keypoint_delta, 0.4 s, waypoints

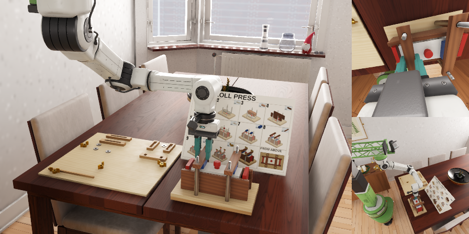R 100 548 1170, 0 100 0, 95 0 -32, 25. Base. Camera 694, 1 33 94, 100 -2 0

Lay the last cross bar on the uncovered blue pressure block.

R500505499487500504512500496
